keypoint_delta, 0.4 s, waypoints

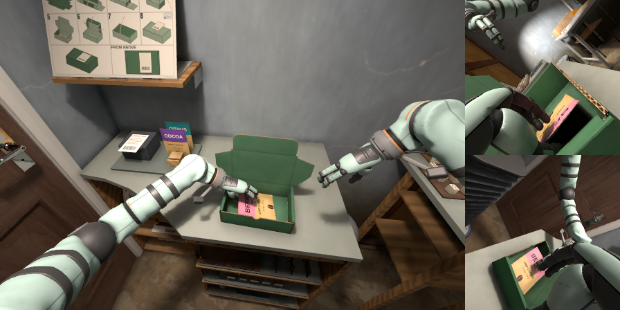R 254 366 308, -3 98 20, -99 0 -12, 60, tips 13 3 104, 17 76 105, 4 75 105. L 35 528 368, 36 93 1, -92 35 14, 30, tips 13 -18 105, 18 -60 106, 3 -61 106. Base. Head 8 34. Camera 1367, -1 66 75, 100 2 0

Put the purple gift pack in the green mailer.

R500500500496500499505500501t500500500i500500500m500500500 L462426501475501505468513541t500499500i500502500m500502500 B500500500
